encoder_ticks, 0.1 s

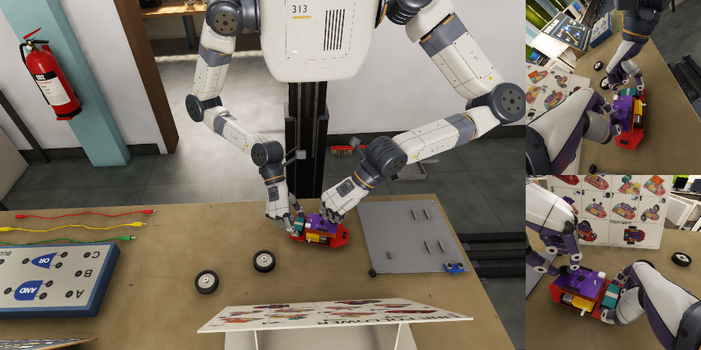R joints -15 24 -37 117 -14 -48 78, 375 -61 25, 15 49 -86, 96 -27 1, 33, tips 18 14 124, 16 80 125, 6 44 69, -10 40 62, -21 40 55. L joints 39 40 -75 113 50 -49 -4, 394 30 79, 1 -1 -100, -31 95 -1, 4, tips 15 -33 124, 16 -59 125, 7 -45 63, -10 -43 56, -22 -42 51. Torso joints 838. Base. Camera 932 -108 771, -72 -5 -70, -1 100 -7
1879,2322,1631,3375,1889,1503,2930,33,18,14,124,16,80,125,6,44,69,-10,40,62,-21,40,55,2493,2500,1200,3330,2622,1489,1999,4,15,-33,124,16,-59,125,7,-45,63,-10,-43,56,-22,-42,51,838,0,0,2048

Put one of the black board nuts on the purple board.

1880,2316,1628,3358,1882,1506,2930,18,15,17,124,15,77,125,6,44,68,-10,41,60,-20,40,55,2495,2500,1201,3328,2626,1489,1997,0,16,-40,122,17,-52,123,7,-45,62,-10,-43,56,-21,-42,51,837,0,0,2048
